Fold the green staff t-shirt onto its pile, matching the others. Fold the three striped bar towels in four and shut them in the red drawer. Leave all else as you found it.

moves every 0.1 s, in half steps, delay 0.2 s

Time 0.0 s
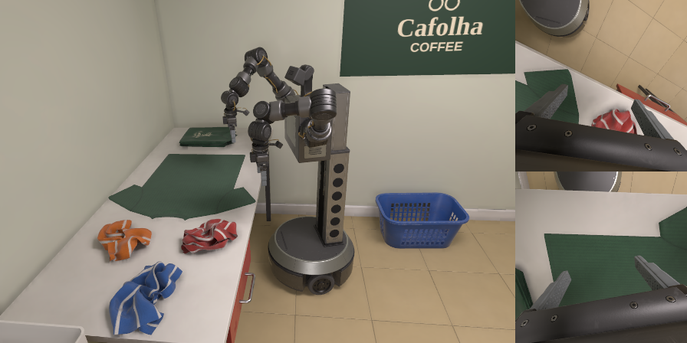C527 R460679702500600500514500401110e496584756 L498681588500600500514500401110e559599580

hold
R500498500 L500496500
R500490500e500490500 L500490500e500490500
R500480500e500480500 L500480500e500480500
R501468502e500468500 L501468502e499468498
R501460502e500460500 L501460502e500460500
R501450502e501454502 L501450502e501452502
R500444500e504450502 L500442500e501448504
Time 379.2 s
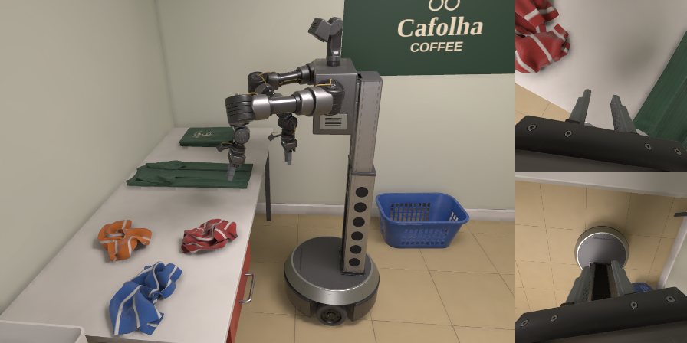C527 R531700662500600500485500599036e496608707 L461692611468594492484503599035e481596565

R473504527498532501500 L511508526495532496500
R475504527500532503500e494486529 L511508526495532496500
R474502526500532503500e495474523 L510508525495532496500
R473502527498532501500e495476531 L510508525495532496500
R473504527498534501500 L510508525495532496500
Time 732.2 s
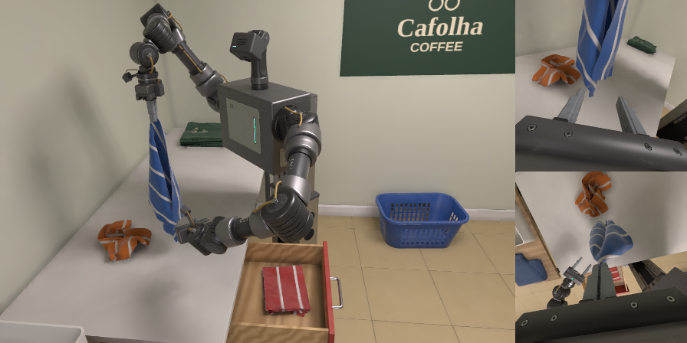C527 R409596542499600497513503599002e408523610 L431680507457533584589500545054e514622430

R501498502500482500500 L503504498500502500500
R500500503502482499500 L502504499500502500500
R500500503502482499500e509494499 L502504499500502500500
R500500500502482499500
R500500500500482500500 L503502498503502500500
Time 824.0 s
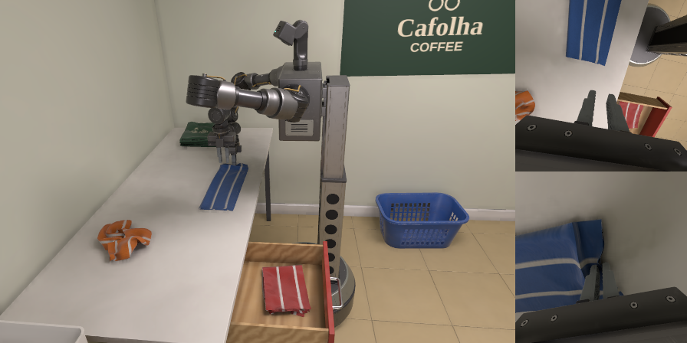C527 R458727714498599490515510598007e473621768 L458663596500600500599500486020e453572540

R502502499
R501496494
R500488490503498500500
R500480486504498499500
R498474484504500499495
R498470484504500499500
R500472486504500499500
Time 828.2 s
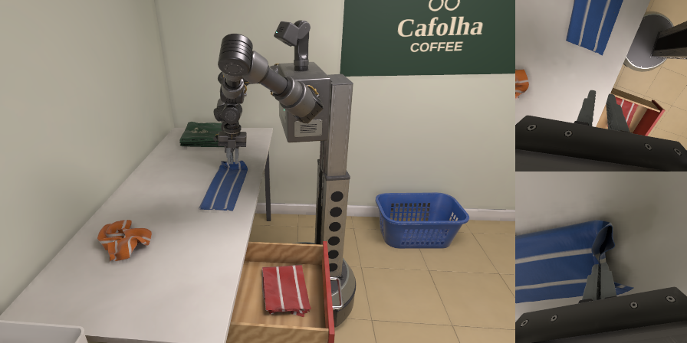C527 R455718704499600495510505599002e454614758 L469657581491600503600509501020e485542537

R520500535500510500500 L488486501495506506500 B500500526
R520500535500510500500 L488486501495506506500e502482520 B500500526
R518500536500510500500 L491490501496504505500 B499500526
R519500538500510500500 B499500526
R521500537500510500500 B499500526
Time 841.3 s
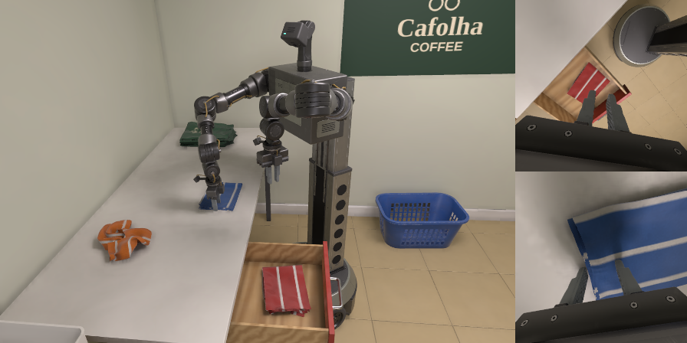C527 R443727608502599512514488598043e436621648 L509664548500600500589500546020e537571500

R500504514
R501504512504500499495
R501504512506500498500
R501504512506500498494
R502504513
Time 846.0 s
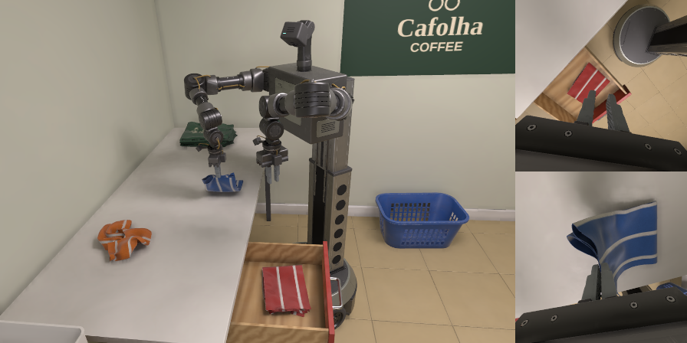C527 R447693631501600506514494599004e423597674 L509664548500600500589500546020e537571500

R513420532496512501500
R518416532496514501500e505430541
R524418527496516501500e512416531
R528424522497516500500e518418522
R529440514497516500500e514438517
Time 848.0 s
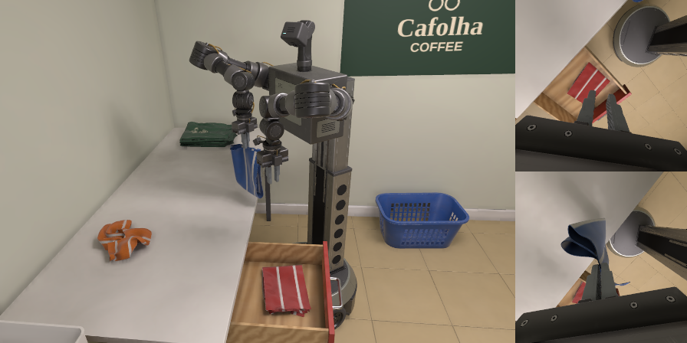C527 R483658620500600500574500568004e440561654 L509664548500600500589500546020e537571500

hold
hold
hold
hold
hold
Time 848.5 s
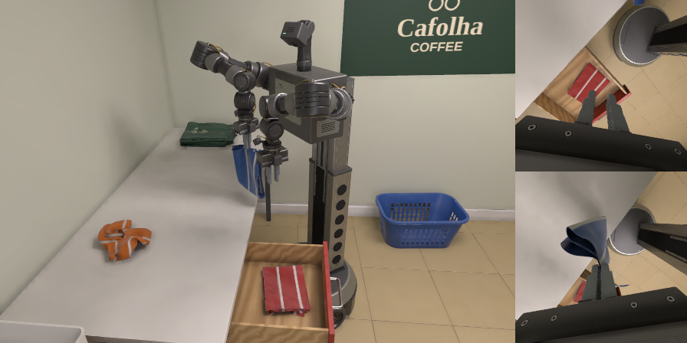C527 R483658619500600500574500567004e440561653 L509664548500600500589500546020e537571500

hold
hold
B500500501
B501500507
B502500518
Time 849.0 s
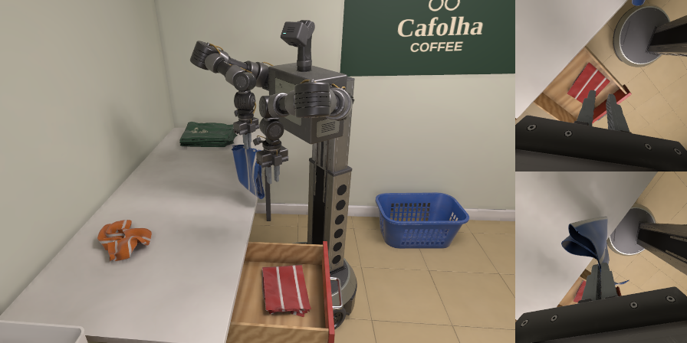C527 R483658619500600500574500567004e440561653 L509664548500600500589500546020e537571500

B502500531
R502498496 B503500542
L505500497 B504500551
B506500560
R502500499 B506500568
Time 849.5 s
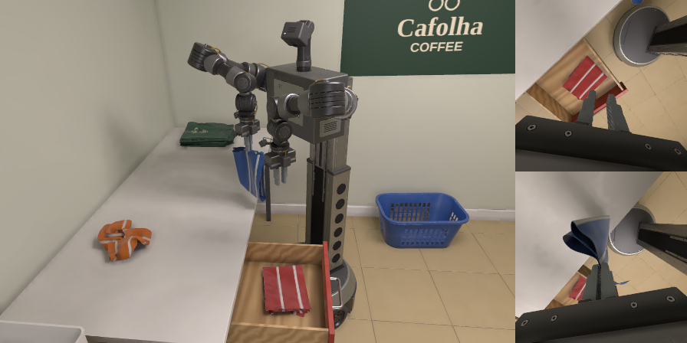C527 R486658610500600500566500575004e440561639 L520664543500600500583500556020e554571497

B506500574
B506500578
B507501581
B508501583
R500500500 B507501582
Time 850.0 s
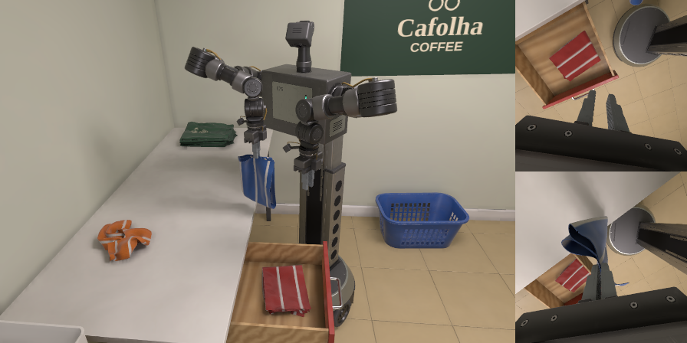C527 R498658588500600500541500591004e444561605 L550663533500600500563500578020e592571499

L500500500 B507501579
B506500575
B506500569
B505500563
B505500555
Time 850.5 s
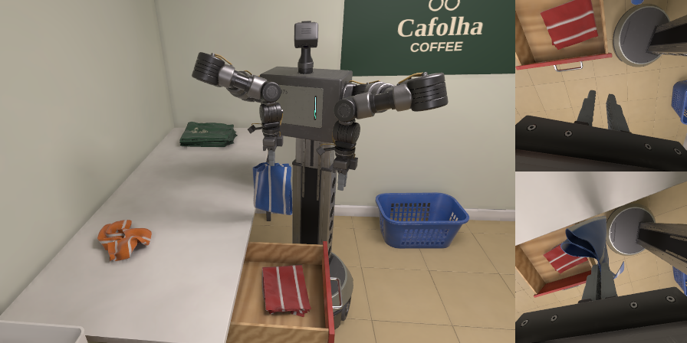C527 R514658571500600500515500599004e457561573 L579664533500600500539500592020e629571512

B504500545
B503500534
L496500501 B502500523
R497500502 B501500512
L496498501 B506500503
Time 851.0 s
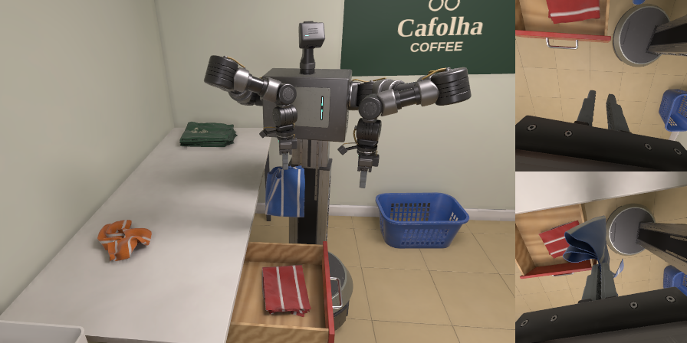C527 R523658565500600500501500600004e469561557 L592664536500600500527500596020e647571523

B519500501
B535500502
B548500504
B555500504
R499502491 B557500505
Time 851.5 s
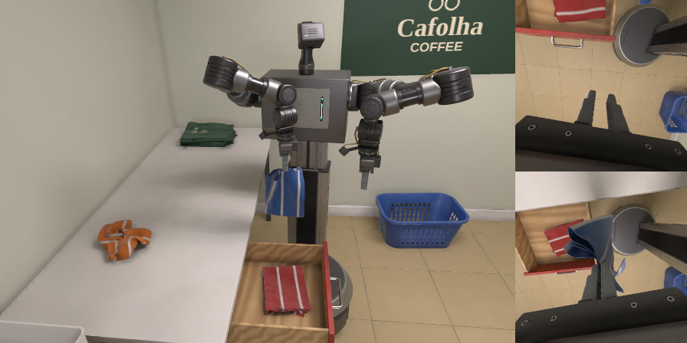C527 R520658554500600499501501600004e466561544 L590663525500600500526500597020e644571512

B550500505
B540500504
B525500502
hold
hold
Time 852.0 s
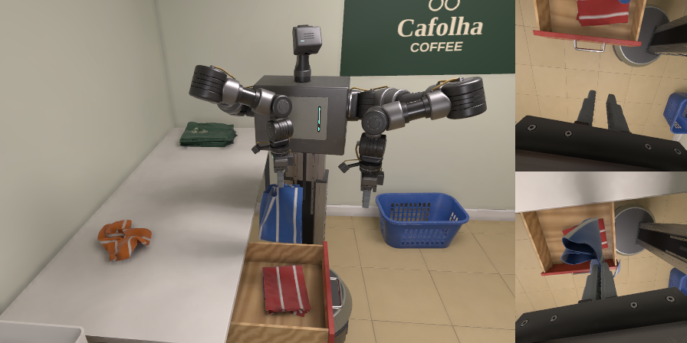C527 R515659529500600501499499600004e461561521 L585664501500600501525499597020e640571491

hold
hold
hold
hold
hold
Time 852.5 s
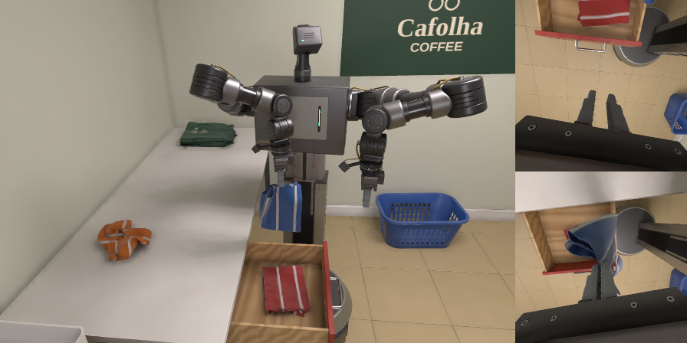C527 R515658530500600500499500600004e461561521 L585663503500600500525500597020e640571491

hold
R501498504
hold
hold
hold
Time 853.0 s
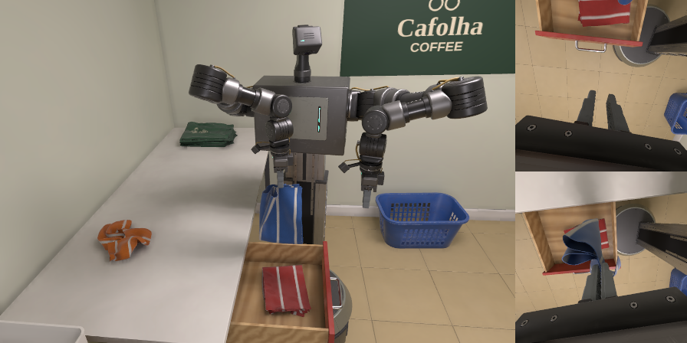C527 R515658530500600500499500600004e461561521 L585663502500600500525500597020e640571491

hold
hold
hold
hold
hold
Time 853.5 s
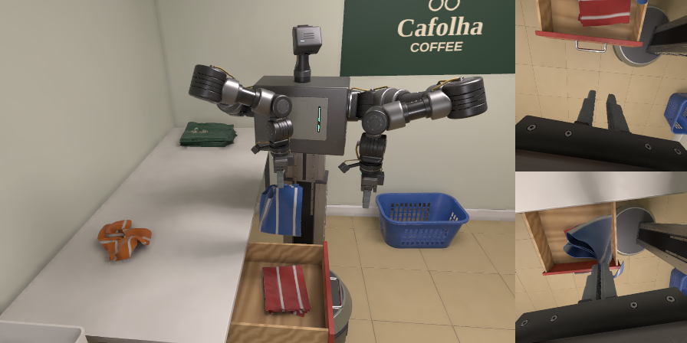C527 R515658530500600500499500600004e461561521 L585663502500600500525500597020e640571491

hold
hold
hold
hold
hold
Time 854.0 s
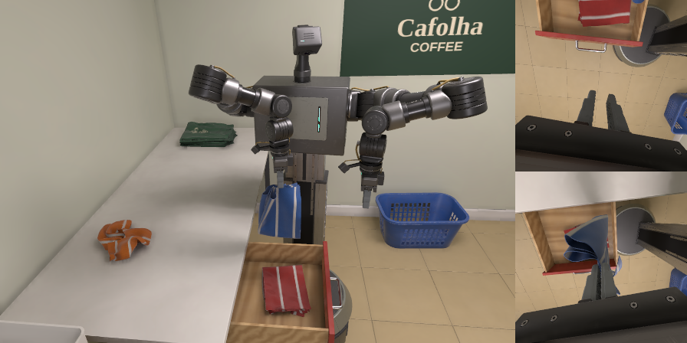C527 R515658530500600500499500600004e461561521 L585663502500600500525500597020e640571491

hold
hold
hold
hold
hold
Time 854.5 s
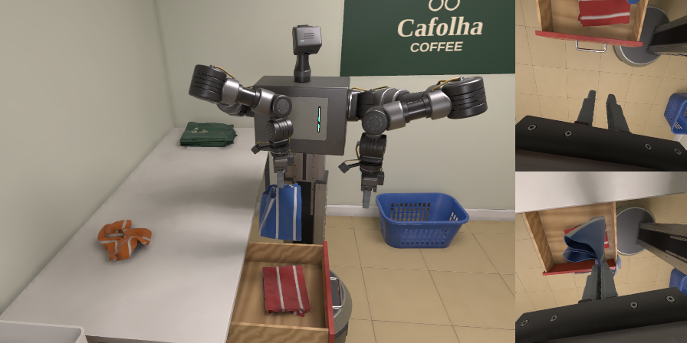C527 R515658530500600500499500600004e461561521 L585663502500600500525500597020e640571491

hold
hold
hold
hold
hold
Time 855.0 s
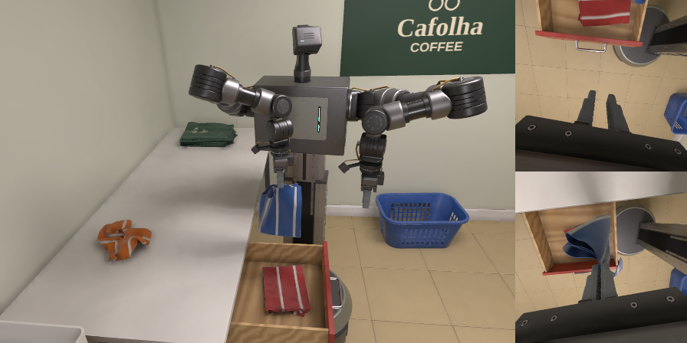C527 R515658530500600500499500600004e461561521 L585663502500600500525500597020e640571491

hold
hold
hold
hold
hold
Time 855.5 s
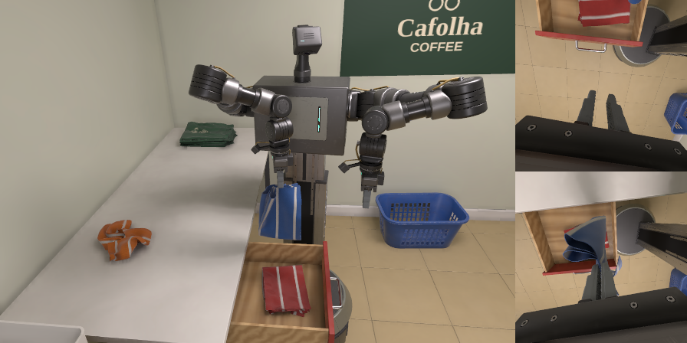C527 R515658530500600500499500600004e461561521 L585663502500600500525500597020e640571491

hold
hold
hold
hold
hold
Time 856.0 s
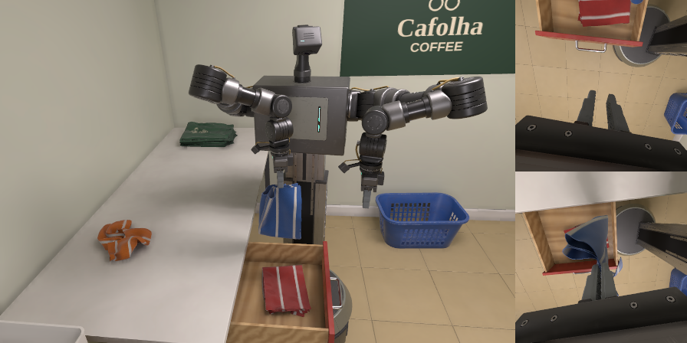C527 R515658530500600500499500600004e461561521 L585663502500600500525500597020e640571491

hold
R498500504 L501500502 B501500503
R496500508500502500500 L505500504500498500500 B503500508
R496500512 L511500505500496500500e506486508 B505500514
R496500515500502500500 L515500504500496500500e483420527 B507500517
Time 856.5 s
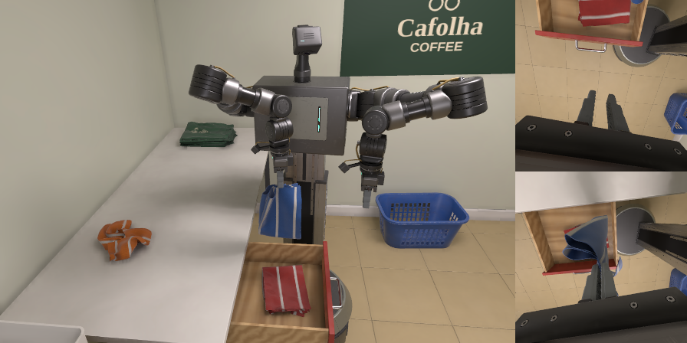C527 R515658530500600500499500600004e461561520 L586663502500600500524500597020e641571491

R496500518500504500500 L515500504500496500500e456380539 B507500518
R491498519500504500500 L510496503e453396534 B507500518
R486498518500504500500 B505500516
R487498512500504500500 L497498500e515522494 B504500511
R489500508500504500500 L494502495500502500500e534564478
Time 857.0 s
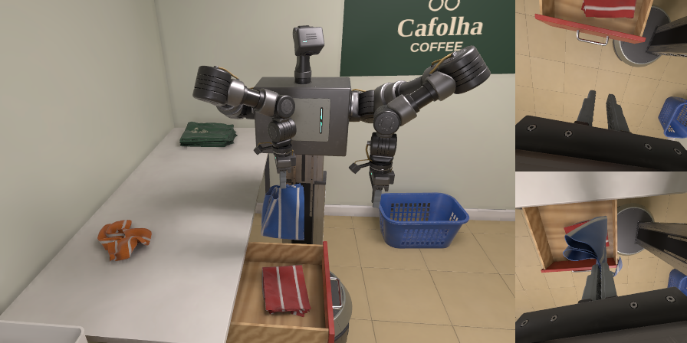C527 R517658529500600500496500600004e466560512 L594663503500600500515500599020e640552500

R492500506500506500500 L490502493500504500500e529570475
R491500504 L487502492500504500500e515554480
R491500504 L488500496500504500500e510540486
R492500503500500500500 L491498501e516556484
hold
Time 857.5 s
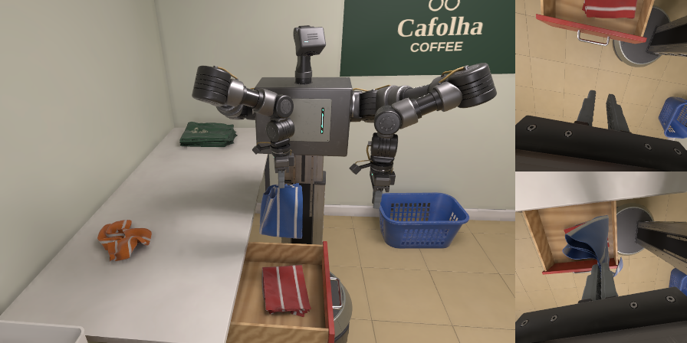C527 R515658530500600500499500600004e464560511 L592664501500600500517500599020e646566496

L502502499
hold
hold
hold
hold
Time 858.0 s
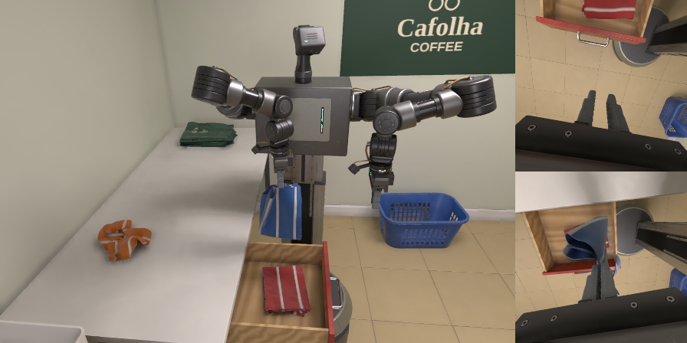C527 R515658530500600500499500600004e464560511 L592664501500600500517500598020e648571494

hold
hold
hold
hold
R498508501e500508500 L498508501e500508500
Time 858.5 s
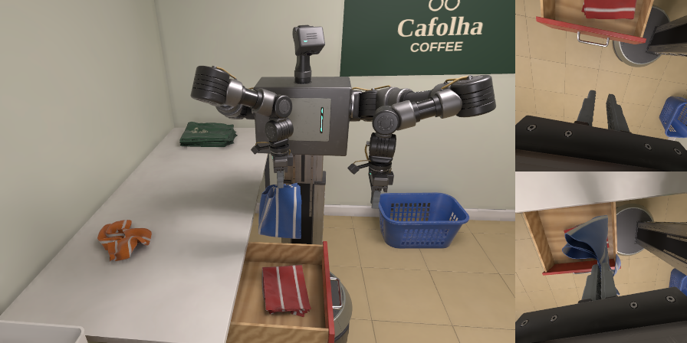C527 R515658530500600500499500600004e464560511 L592664501500600500517500598020e648571494

R498520501e500520500 L498520501e500520500
R500534500e500534500 L500534500e500536500
R502544499e502544499 L502544499e502544499
R500556500e504556495 L502556499e499554496
R500552500e502552496 L500552500e498552497
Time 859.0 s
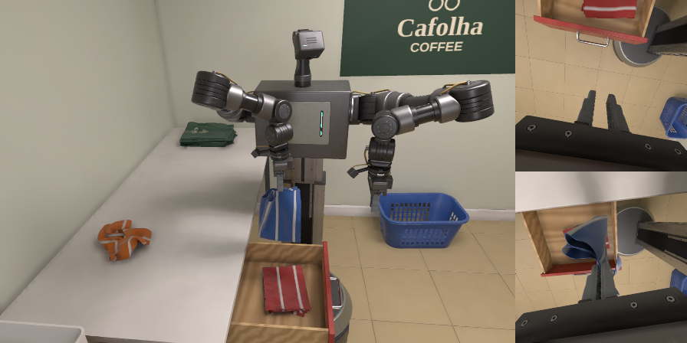C527 R515666530500600500499500600004e464566511 L592671501500600500517500598020e648577494

R498546501e500546500 L498546501e499546498
R500542500e500542503 L498542501e501544502
R501546502e500546500 L501546502e500546500
R501546502e502548499 L501548502e500548500
R500546500e500546500 L500546500e500546500
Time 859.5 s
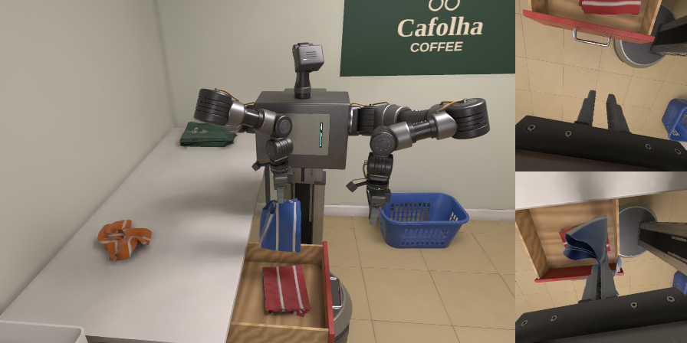C527 R515677530500600500499500600004e465579510 L592682501500600500517500598020e647590494

R500544500e498544501 L500544500e500544500
R500544500e500544500 L500544500e500544500
R500540500e498540501 L500540500e500542500
R500542500e500542500 L500542500e500544500
R500540500e498542501 L500540500e500542500
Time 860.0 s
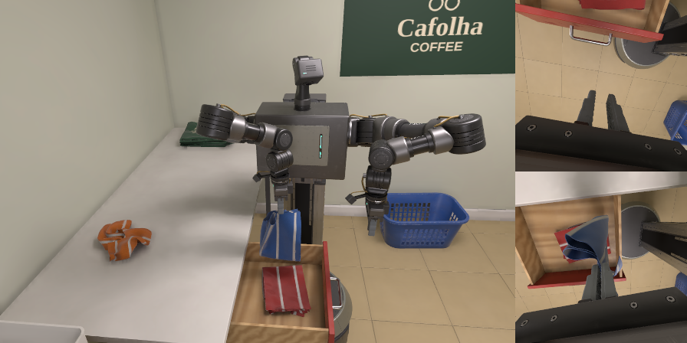C527 R515690530500600500499500600004e465590510 L592694501500600500517500598020e647601494

R500540500e498540501 L500540500e501540502
R498532501e496532505 L498532501e501534504
R498518501e496520505 L498520501e501522504
Re498508504
R500500500 L500500500
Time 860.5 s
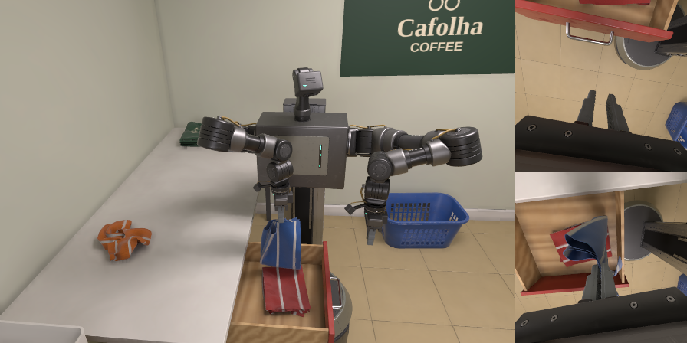C527 R515697530500600500499500600004e464599511 L592702501500600500517500598020e648610494

hold
hold
hold
hold
hold
hold
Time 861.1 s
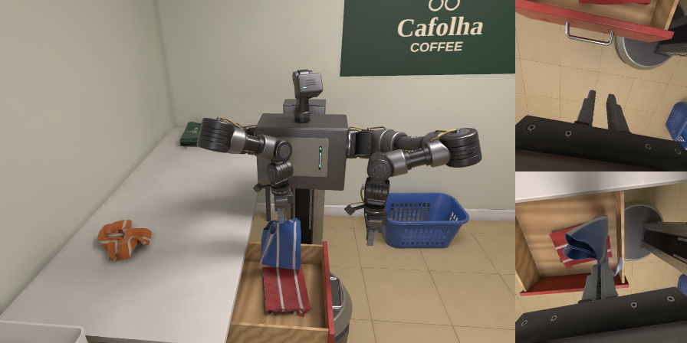C527 R515697530500600500499500600004e464599511 L592702501500600500517500598020e648610494

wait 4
R502510503
R505518507
R506528501503500500500
R505530489506500501500
R503530473506500501500
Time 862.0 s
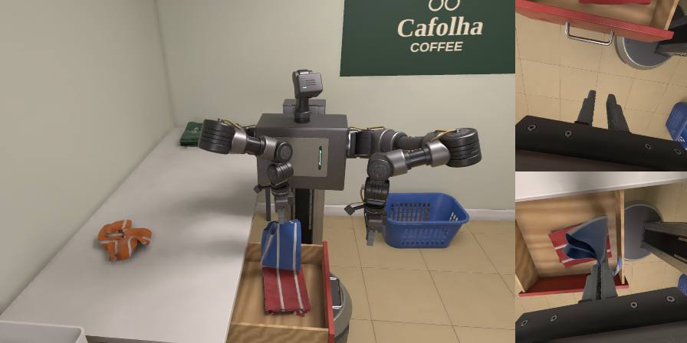C527 R516700531500600501499499600004e466602509 L592702501500600500517500598020e648610494

R501530460506500501500
R498530450507498500500
R498528445507500500500
R498528445507500500500
R498528450506500498500
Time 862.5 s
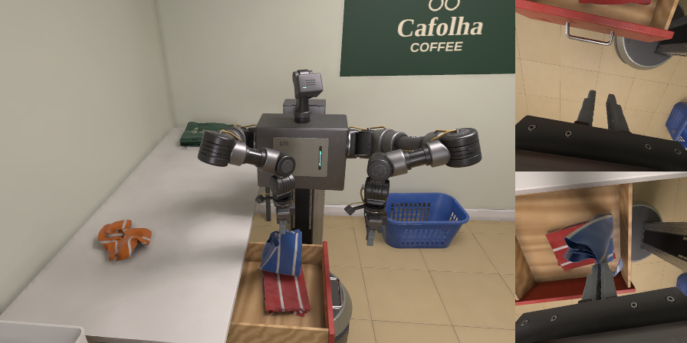C527 R516707522500600506499494600004e462611506 L592702501500600500517500598020e648610494

R500530451504500499500
R501530453504500499500
R502530454506500501500e510520493
R502528454506500501500e513518494
R500530456506500501500e513520494
